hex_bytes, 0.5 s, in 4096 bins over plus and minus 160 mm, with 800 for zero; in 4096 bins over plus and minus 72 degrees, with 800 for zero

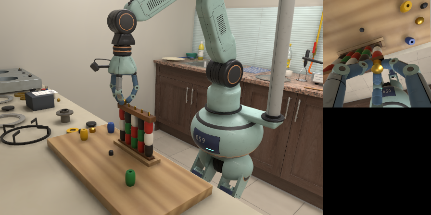R -122 248 828, 1 100 0, 13 0 99, 19, tips 0 -18 146, 16 9 146, -14 8 146. Base. Camera 450, 1 31 95, 100 -4 0

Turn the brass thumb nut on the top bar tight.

8098048028077F8BE6F96800800800800800800800800800800800800
